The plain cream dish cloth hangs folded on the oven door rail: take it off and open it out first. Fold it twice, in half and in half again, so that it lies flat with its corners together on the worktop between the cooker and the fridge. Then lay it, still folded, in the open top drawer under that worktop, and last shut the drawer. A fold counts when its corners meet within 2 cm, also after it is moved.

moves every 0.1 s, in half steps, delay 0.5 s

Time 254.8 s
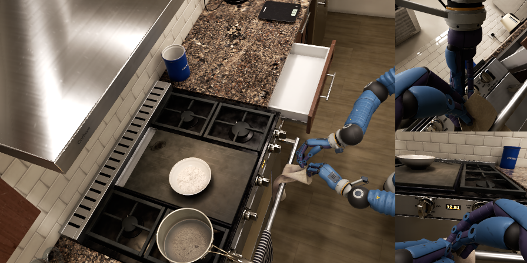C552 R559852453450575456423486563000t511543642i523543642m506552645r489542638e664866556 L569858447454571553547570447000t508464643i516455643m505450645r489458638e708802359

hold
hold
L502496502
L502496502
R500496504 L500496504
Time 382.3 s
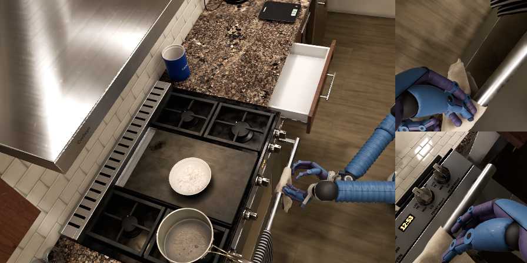C552 R554890465407481470470500595029t515521644i524571644m506561642r490562638e697888540 L537880441425529560473404512000t513459643i523456642m506452642r490458638e694839411

R523510523504488494500i500497499
R517508519502490496500
R508500508
hold
R502496498500500500500
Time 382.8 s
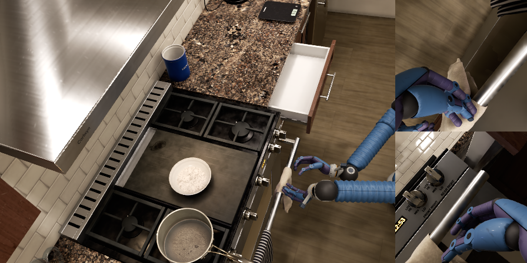C552 R559893472408486463462500593026t515521644i523565643m506561642r490562638e703892552 L537880442425529560473404512000t513459643i523456642m506452642r490458638e694840411

L502498500
hold
L504496500
L510488497
L516482495
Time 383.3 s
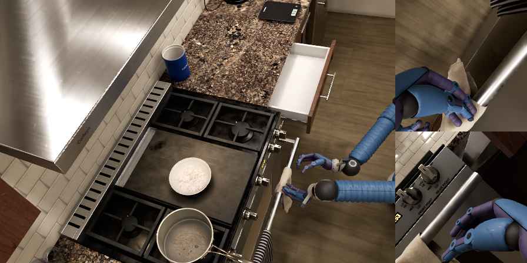C552 R562896475411490456456500590025t515521644i523561642m506561642r490562638e707894559 L537880442425529560473404512000t513459643i523456642m506452642r490458638e694839411

R502494500 L518480491t503483497
L521482487
L527484481
L533486474
L535490470t502503501i500499500m500502500r500496500
L535490470t501503500m500501500
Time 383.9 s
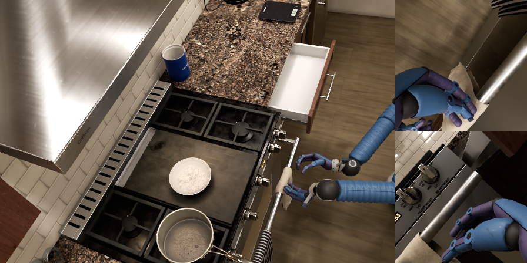C552 R562896475411490456456500590025t515521644i523561642m506561642r490562638e707894559 L539879441425529560473405512000t513459643i523456642m506452642r490458638e695841409

L535490470e524512467
L537492472t500498499i500502499m500501499
L537492470i500502499
L531490472t500499500
L519494485t500501500i499501500
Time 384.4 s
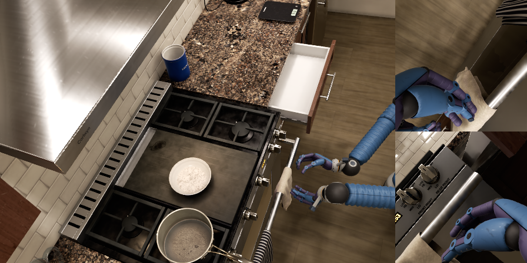C552 R562896475411490456456500590025t515521644i523561642m506561642r490562638e707894559 L547876435425529559473405512000t514461643i524455643m506452643r490456638e702846402

hold
Lt500499500
Li500502499
L502494500
hold
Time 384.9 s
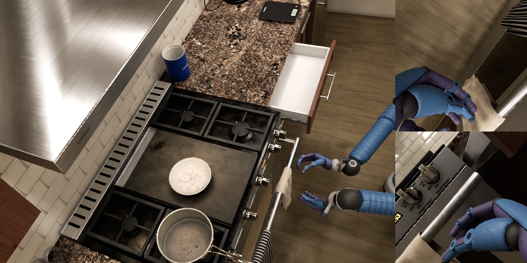C552 R562896475411490456456500590025t515521644i523561642m506561642r490562638e707894559 L555874427425529559473405512000t514461643i524454643m506452642r490454638e710851393

L502494498t501498500i499501499
hold
L502494500
Lt500497499i499502499
Lm500502499
Lt500498499
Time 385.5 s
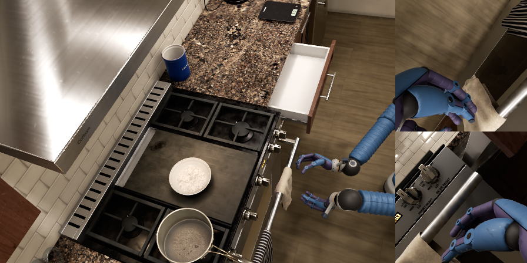C552 R562896475411490456456500590025t515521644i523561642m506561642r490562638e707894559 L555874427425529560473404512000t514462643i524455643m506452642r490454638e710851392

Lt501500500i500501500m500502500
hold
hold
hold
hold
hold
hold
hold
hold
Li499502499
hold
hold
hold
hold
hold
hold
Lm500502499
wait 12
Lt500499499
hold
Li500501499
Lt500501499
hold
Lt500501500
hold
hold
Lt500499499
Li499502499
hold
Lt500501499i499502499
Li500502500m500501499
hold
hold
Lt500502499i499501499
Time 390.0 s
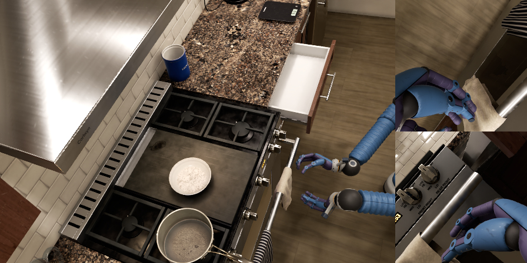C552 R562896475411490456456500590025t515521644i523561642m506561642r490562638e707894559 L555874427425529560473404512000t514460643i524453643m506452643r490454638e710851392

hold
hold
Li499502499
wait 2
Lt500501499
R500496500t500501500i500499500m500499500r500499500 L500498502
R490494499498490502500t500504500 L485504519
R476492497496476506500t500501500r500499500 L468512540t500502499
R470492498494470508500t500502500i500499500m500499500 L459516552
R470494498494470508500m500499500r500499500 L459518552
R472494495496474506500t500503500e450474535 L462512544
R476492491496478506500t501500500i500499500m500499500 L470510536
R481494487498486504500t500499500 L479506521
R487494485t500499500 L489502511
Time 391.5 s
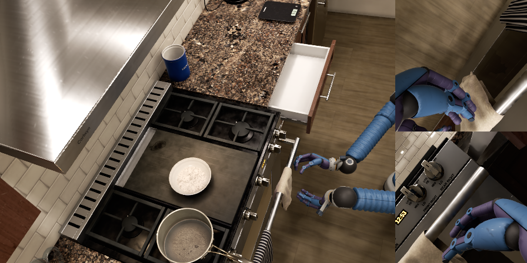C552 R559895474416486447446500584022t515524644i523560642m506560642r490561638e704893563 L550876432425528560473404511000t514460643i524453643m506451643r490454638e707850396

R491494480 L494500504
R489492481 L496500504
R489494483 L494500504
R489496483 L494500504i500502499
L498498502t500491498i499507498m500504498r500504500
